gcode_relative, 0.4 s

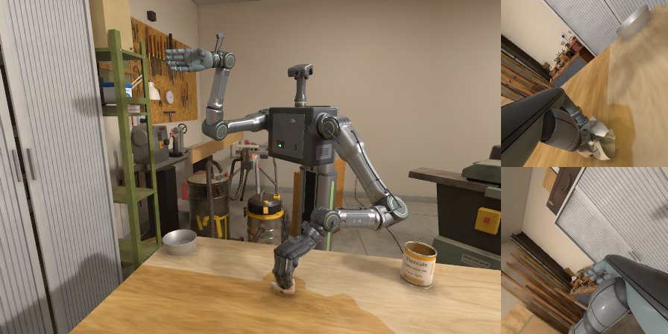R 710 60 842, 59 79 -17, 80 -60 3, 114, tips 18 -13 147, 25 124 148, 5 125 149, -15 125 145, -33 123 122. L 577 511 95, 27 13 -95, -94 26 -23, 0, tips 18 -47 149, 25 -64 151, 5 -61 149, -15 -57 145, -33 -60 130. Camera 1068 1072 645, -53 -82 -22, -84 54 0

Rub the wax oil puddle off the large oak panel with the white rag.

T1 G91 G1 X-0.5 Y-0.8 Z0.3
T2 G91 G1 X-28.0 Y-18.1 Z0.5 A0.0 B0.0 C0.0 S0.1
